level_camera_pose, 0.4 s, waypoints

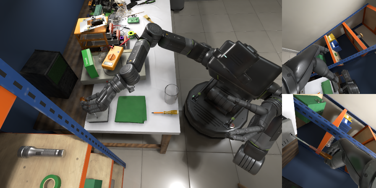R -273 583 306, -98 18 3, -1 10 -100, 15, tips 15 30 124, 21 59 125, 4 60 124, -12 59 121, -28 57 110. L 252 482 194, -98 -5 22, 22 -8 97, 96, tips 15 12 123, 21 -106 124, 4 -106 125, -13 -107 122, -28 -104 102. Camera 1530, -6 86 51, 100 7 0
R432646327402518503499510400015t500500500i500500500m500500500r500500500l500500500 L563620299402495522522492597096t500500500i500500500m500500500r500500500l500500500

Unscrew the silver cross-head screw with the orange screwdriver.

R432646326405519525477510403000t504544478i498471485m500493497r501495498 L563620298
